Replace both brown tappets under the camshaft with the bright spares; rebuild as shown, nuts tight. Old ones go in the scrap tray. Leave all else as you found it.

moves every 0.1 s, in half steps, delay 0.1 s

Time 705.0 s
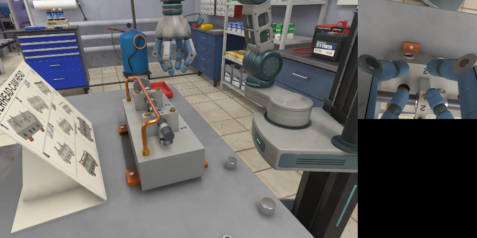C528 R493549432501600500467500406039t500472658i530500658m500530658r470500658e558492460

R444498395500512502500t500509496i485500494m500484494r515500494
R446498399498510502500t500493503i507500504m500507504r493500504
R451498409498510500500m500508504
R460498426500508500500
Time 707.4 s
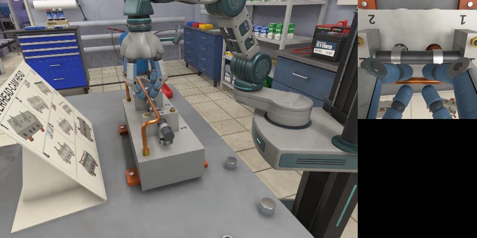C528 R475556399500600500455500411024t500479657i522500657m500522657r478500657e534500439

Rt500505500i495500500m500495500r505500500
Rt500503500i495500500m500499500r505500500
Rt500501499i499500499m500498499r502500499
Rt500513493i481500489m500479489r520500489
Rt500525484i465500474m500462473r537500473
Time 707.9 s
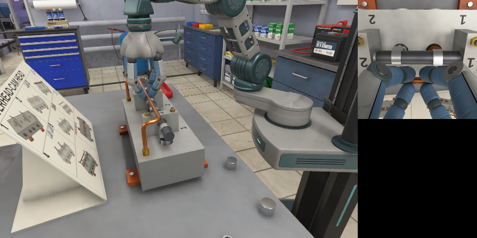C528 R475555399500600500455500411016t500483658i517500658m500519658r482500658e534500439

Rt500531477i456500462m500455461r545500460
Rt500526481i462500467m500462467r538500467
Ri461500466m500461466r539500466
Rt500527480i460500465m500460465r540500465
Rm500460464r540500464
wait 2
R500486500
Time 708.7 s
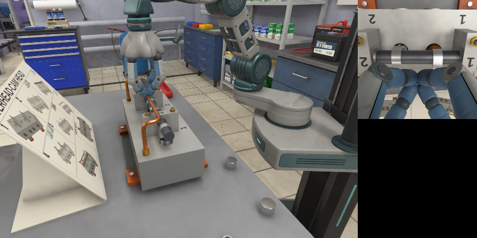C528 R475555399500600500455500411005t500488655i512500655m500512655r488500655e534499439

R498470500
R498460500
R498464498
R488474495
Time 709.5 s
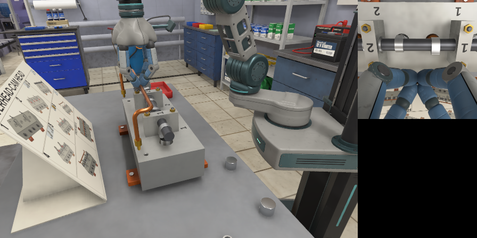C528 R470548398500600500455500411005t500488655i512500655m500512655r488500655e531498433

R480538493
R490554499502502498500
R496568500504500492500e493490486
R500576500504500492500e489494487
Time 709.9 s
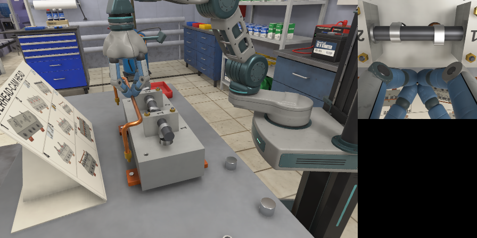C528 R465554396501600500455501411005t500488655i512500655m500512655r488500655e526500431

R502574498502500494500e490506495
R502558502500500496500e490510499
R500540502
R500520500
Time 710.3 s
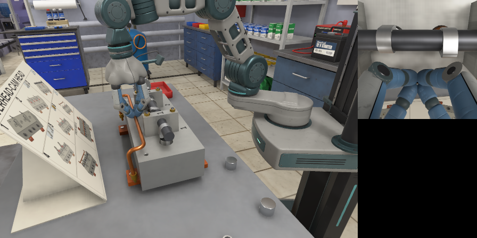C528 R465571396507600502455505411005t500488655i512500655m500512655r488500655e524501429

hold
hold
R500500500
hold
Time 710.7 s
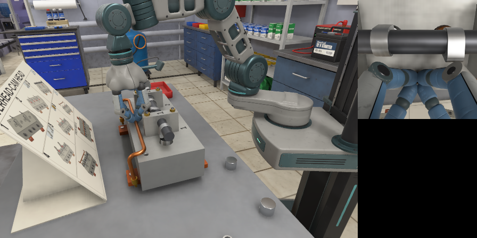C528 R465574396507600502455505411005t500488655i512500655m500512655r488500655e524501429

Rt500524482i463500469m500463468r537500468
Rt500513492i478500485m500478485r522500485
Rt500498500i500500499m500499499r500500499
Rt500492502i508500502m500508502r492500502
Rt500491503i509500503m500509503r491500503
Ri509500503m500509503r491500503
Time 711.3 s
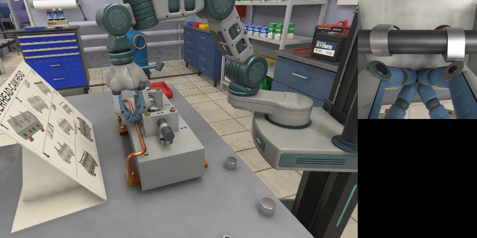C528 R465574396507600502455505411012t500484656i515500656m500515656r485500656e524501429

R500488500t500498501i504500501m500504501r496500501
R500468500i501500500m500501500r499500500
R502446500500500502500i499500500r501500500
R502428500498500506500m500499500r501500500
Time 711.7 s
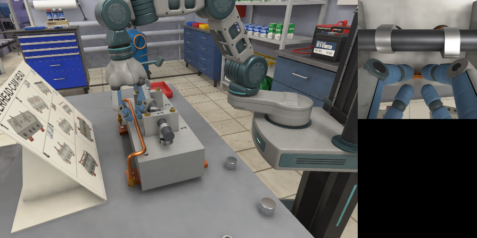C528 R465570396506600502455505411022t500480658i521500657m500521658r479500658e524500429

R504428500496500508500
R502440502496500508500
R502462502498500506500e512498507
R502484500e504504506
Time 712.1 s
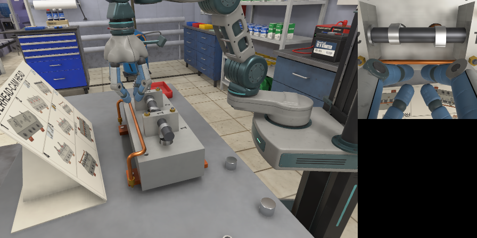C528 R465556396501600500455500411021t500480658i520500658m500520658r480500658e528497430

Re500504502
hold
hold
Rm500501500r499500500
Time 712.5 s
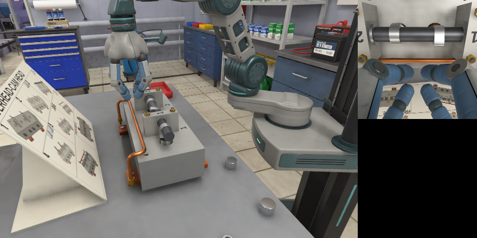C528 R466555396500600500455500411021t500480658i520500658m500520658r480500658e528498431

Rt500490503i515500505m500511503r485500505
Rt500466507i546500507m500534507r453500507
Rt500443504i584500492m500558504r416500492
Rt500441497i584500480m500561497r416500480
Rt500460493i556500479m500544493r445500479
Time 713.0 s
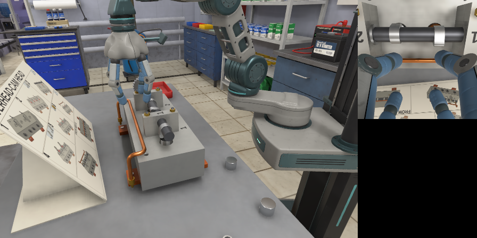C528 R466555396500600500455500411083t500447665i561500665m500549665r438500665e528498431

Rt500481494r475500486
Ri511500492r488500491
Ri507500494r491500492
R500500498500508500500t500505500i507500494m500495500
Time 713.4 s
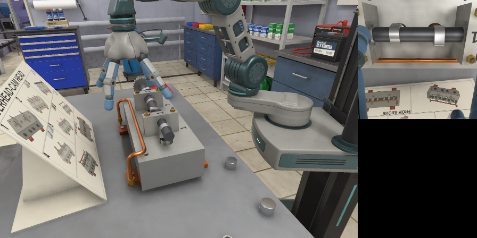C528 R466555396500600500455500411160t500407658i616500645m500591658r384500645e528498431

R507500490500544500500t500512500m500489500
R515500477500584500500t500511500m500489500e507502484
R520500469500604500500t500510499m500490499e507506482
R520502471500608500500t500511499m500490499
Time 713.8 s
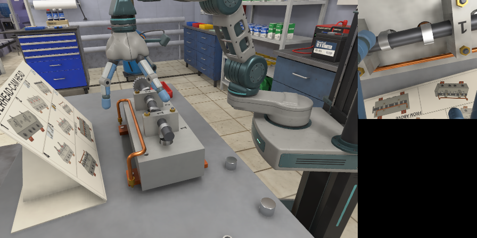C528 R467555394500600500430500429147t500417658i623500639m500583658r376500638e529498429

R520500473500606500500t500511500m500490500
R520500471500606500500t500512500m500489500
R520502471500606500500t500513500m500488500
R518502471500606500500t500512500m500489500
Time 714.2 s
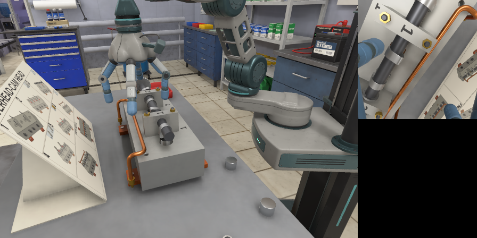C528 R471555388500600500400500501122t500430657i624500638m500572658r376500638e530499424

R520502471500606500500t500512500m500489500
R520502471502606500500t500512500m500489500
R518502471502602500500t500512500m500489500
R516502473500594500500t500512500m500488500
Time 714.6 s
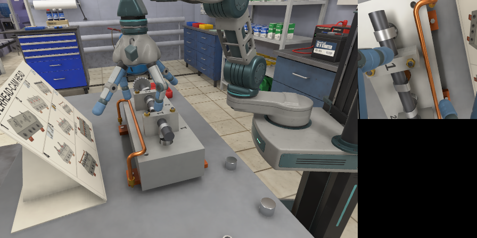C528 R475555381500600500431500572093t500446657i624500638m500559658r376500638e531499416

R511502485500558500500t500512500m500488500
R506502496502520500500t500512500m500488500
R502502500502502500500t500512500m500487500
R500500500t500512500m500487500
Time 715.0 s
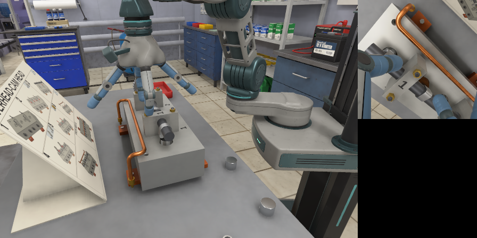C528 R478555378500600500469500595068t500460658i624500638m500547658r376500638e531499411

Rt500512500m500487500
Rt500512500m500487500
Rt500505500m500487500
R500492500500486500500m500497499
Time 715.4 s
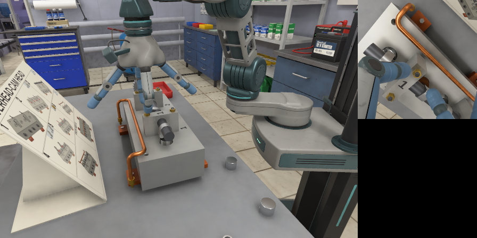C528 R478555378500600500469500595034t500476658i624500638m500530658r376500638e531499411

R500476500500464500500t500511495i499500501m500484493r501500501
R500470502500440500500t500501499i500500499m500497499r500500499
R502474500500418500500t500509496i498500501m500484493r502500501
R500478500500406500500t500515491i495500504m500475485r505500505
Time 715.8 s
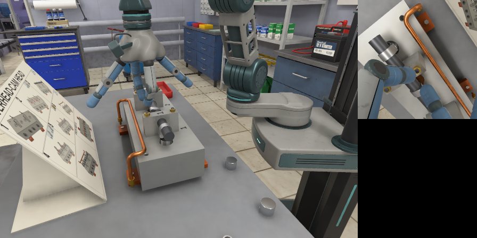C528 R478552378500600500447500585013t500484655i623500639m500517655r377500639e534495412

R500478500500404500500t500521487i493500505m500469478r507500505e528484502
R500478500500406500500t500491505i502500498m500512507r498500498e529486490
R500478500500408500500i504500497e519492489
R500478500500408500500t500489506i503500498m500515508r495500496e504498500
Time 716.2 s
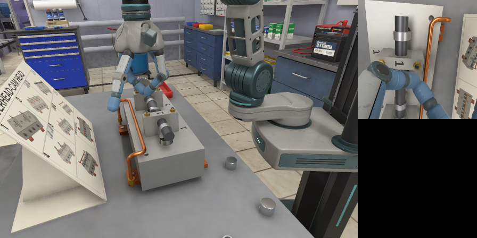C528 R478547378500600500405500531000t500491652i618500642m500505649r382500642e540491412

R498478502500406500500i502500499e492502506
R498482502500418500500t500499500i501500499m500503501r499500499
R500490498500454500500
hold
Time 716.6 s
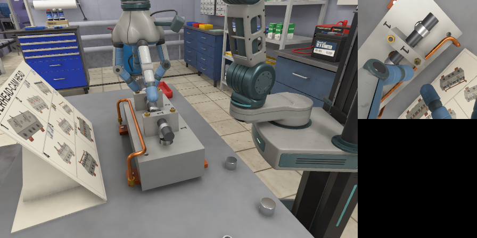C528 R478543378500600500406500466020t500480657i623500639m500520657r376500638e540491413

hold
hold
hold
R500510500500544500500
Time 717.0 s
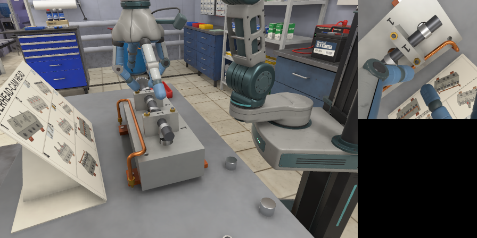C528 R478543378500600500408500460020t500481657i624500638m500520657r376500638e539491413

R500518502500586500500
R502522500500604500500
R500522500500604500500
R500524500500604500500e510498491
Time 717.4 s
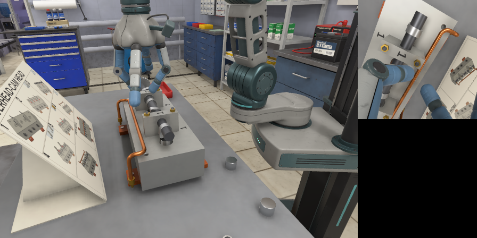C528 R478546378500600500400500509020t500481657i624500638m500520657r376500638e541491411

R500524500500604500500e510498495
R502522502500604500500e510498493
R500522500500598500500e509498489
R500526500500574500500e510500491
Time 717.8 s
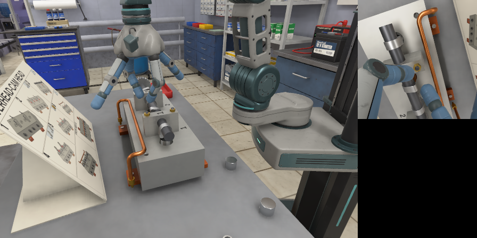C528 R478550378500600500435500576020t500481657i624500638m500520657r376500638e542491409

R500526502500548500500
R500516500500522502500
R500506500
hold
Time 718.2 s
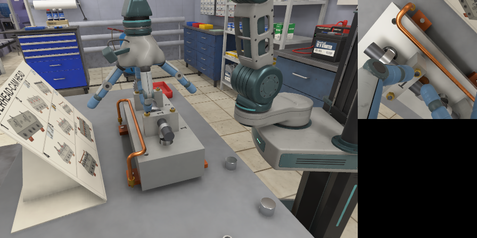C528 R478555378500600500469500595020t500481657i624500638m500520657r376500638e543491407

hold
hold
R500512500
R500524500
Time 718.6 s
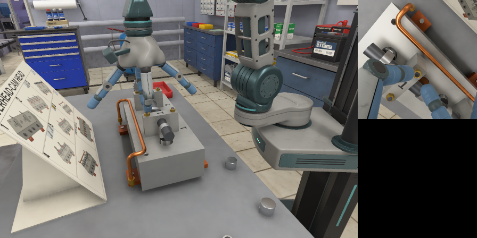C528 R478556378500600500469500595020t500481657i624500638m500520657r376500638e544490407

R500526500
R500520500
R500510500
hold
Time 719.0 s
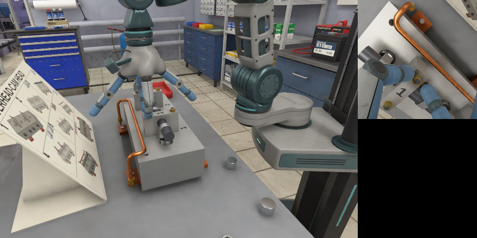C528 R478561378500600500469500595020t500481657i624500638m500520657r376500638e544491407

hold
Rt500504500m500496500
hold
Rt500504500m500496500
Rt500504500m500496500
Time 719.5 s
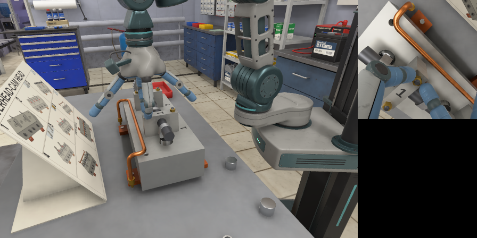C528 R478561378500600500469500595014t500484657i624500638m500517657r376500638e544491407

Rt500504500m500496500
Rt500502500m500496500
Rt500506497m500490495r500500501
Rt500518488i497500503m500472481r502500502
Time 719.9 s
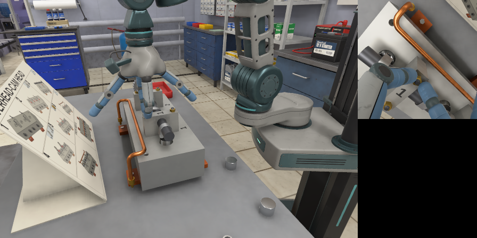C528 R478560378500600500469500595009t500486658i624500638m500515658r376500638e544491407

Rt500528479i494500506m500459464r506500505
R502502500t500528479i493500506m500459463r507500506
Rt500522484i492500506m500467470r507500505
Rt500522483i493500506m500466469r507500505
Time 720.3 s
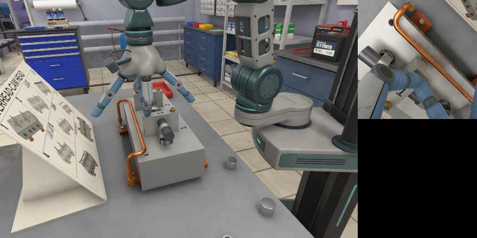C528 R478560378499600500469500595000t500493653i619500643m500506653r381500642e544490407

R502504500500500498500t500523482i493500505m500465467r507500505
Ri493500505r507500505
Rr507500505
Ri495500503r507500504
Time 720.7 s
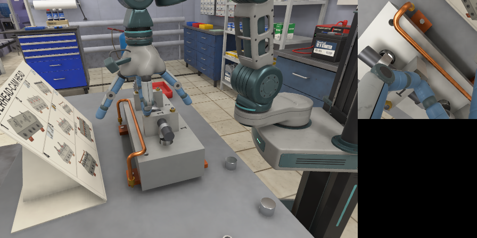C528 R478560378500600500469500595000t500493653i610500650m500506653r390500648e544491407

R502504500500476500500r507500504
R502504500500432500500i497500502r508500504
R502504500500400500500i496500502
R502504500500388498500r505500503
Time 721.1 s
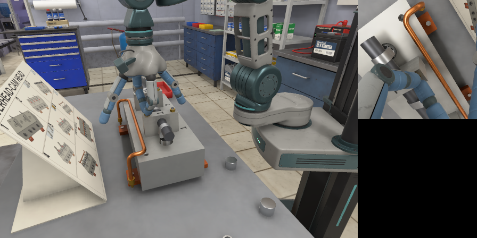C528 R478560378499600500441500581000t500493653i606500652m500507653r398500653e543490408

R502504500500386498500
R500504500500388500500i497500501r503500502
R500504500500388500500
R500504500502386500500i496500502
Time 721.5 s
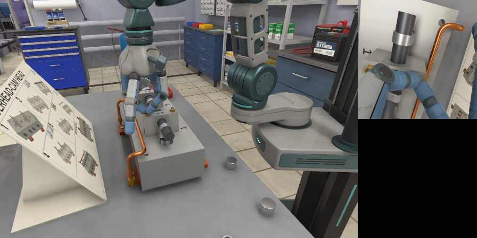C528 R478560378499600499401500512000t500492653i601500654m500507653r402500656e542491412

R500504500502386500500
R500504500500388500500
R500504500500388500500
R500504500500388500500
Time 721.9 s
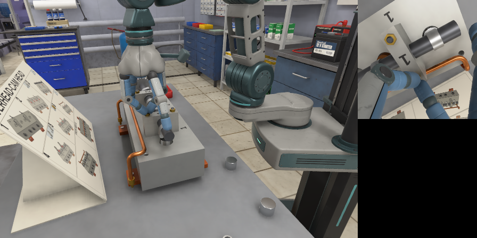C528 R478560378500600500423499436000t500492653i598500656m500507653r403500656e540491414

R500504500500386500500
R498504500500386500500
R498504500502388500500
R498504500500388500500
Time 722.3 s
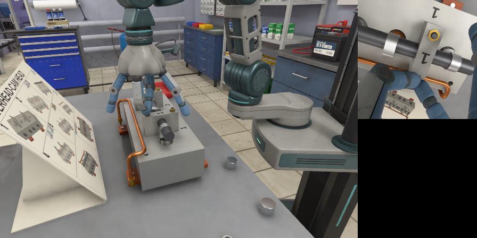C528 R478560378500600500495500400000t500492653i598500656m500507653r403500656e538491417

R498502500500388500500
R498502500500388502500
R498502500500388502500
R498502500498386500500
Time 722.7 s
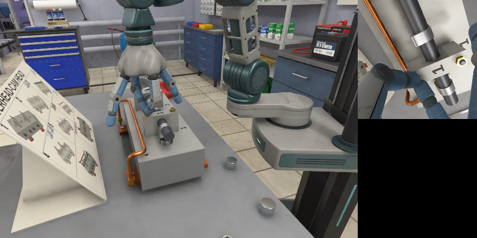C528 R478560378500600500569500428000t500492654i598500656m500507653r403500656e537492419

R498502498500386500500t500521484i502500499m500467471r497500498
R498498498500388502500t500509493i512500493m500483487r487500493
R498496498498440502500t500494502i520500487m500504501r482500489
R498494498498530500500t500489504i516500489m500513504r481500488
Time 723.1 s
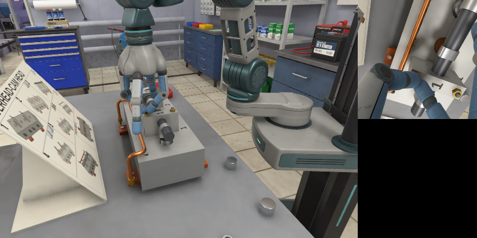C528 R478560378500600500600500498000t500492653i604500653m500507653r396500653e536493421

R498494498500596500500t500487505i514500490m500515505r485500489
R500498500500620500500t500492503i508500494m500511504r489500491
R502500500500622500500i506500495
R500500500500622500500i504500497m500501500
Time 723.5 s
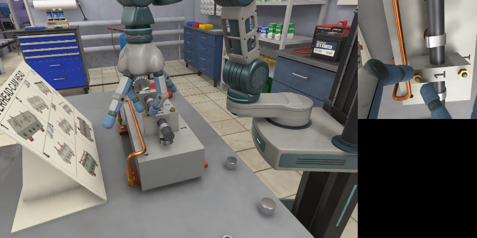C528 R478559378500600500577500437021t500480658i621500641m500520658r378500640e536492420

R500500500500622500500
R500500500500622500500t500501500m500499500
R500500500500622498500
R500500500500620498500
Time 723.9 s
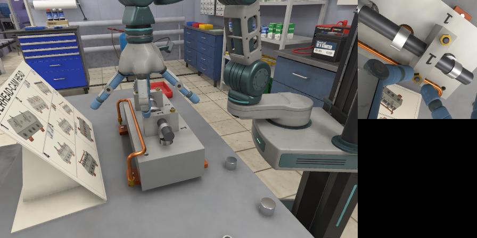C528 R478559378500600500499500400020t500480658i624500638m500520658r376500638e538492418

R500500500500620500500
R500500500500622500500
R500500500500622500500
R500500500500622500500
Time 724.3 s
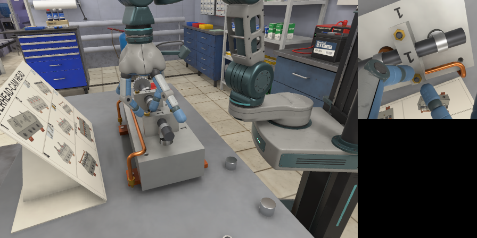C528 R478559378500600500421500439019t500481658i624500638m500519658r376500638e540491415

R500500502500620500500
R500500502500620500500
R500500500500622500500
R500500498500622500500
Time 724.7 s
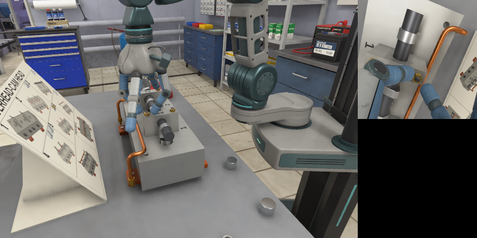C528 R478559378500600500403500523019t500481658i624500638m500519658r376500638e542491411

R500500500498620500500
R500500500498620500500
R500500502500622500500
R500504500500622500500
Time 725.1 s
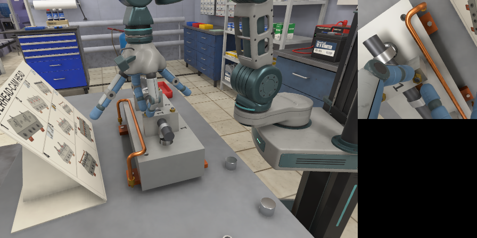C528 R478559378500600500457500590019t500481658i624500638m500519658r376500638e543491408

R500504500500622500500t500505500m500494500
R500502500500620500500
R500500500500594500500t500506500m500494500
R500500500500546500500t500506500m500494500
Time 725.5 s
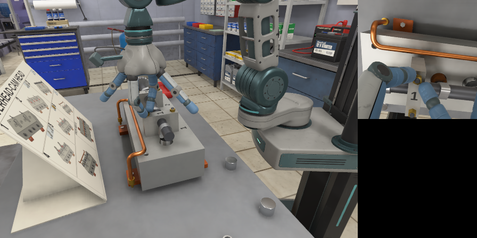C528 R478560378500600500542500591011t500485658i624500638m500515658r376500638e545491404

R500500500500512500500t500506500m500499500
Rt500506497m500490495
Rt500505496i498500502m500490494r502500501
R502502500500490500500r502500502
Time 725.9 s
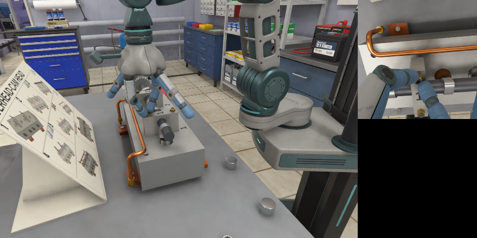C528 R478560378500600500553500585005t500489658i624500638m500513658r376500638e545491403

R500504500500450500500t500502498i497500502m500492496r503500503
R500506500500404500500t500502499i498500502m500496498r504500504
R498506500500380500500i498500502m500495498r503500502
R498506500500376500500t500503499i496500504m500494497r501500501e487500525
